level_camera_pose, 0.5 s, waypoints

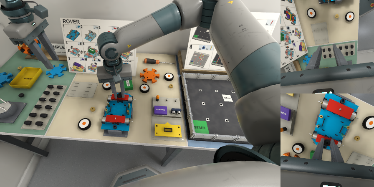R -98 505 367, 0 100 -1, -99 0 -14, 22. L -359 352 423, 0 100 0, -7 0 -100, 41. Base. Camera 588, 0 80 60, 100 0 0
R475626342500600499401500486022 L410588356500600500493500400041 B500500500

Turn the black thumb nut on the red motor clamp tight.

R475626342499600500458500591017
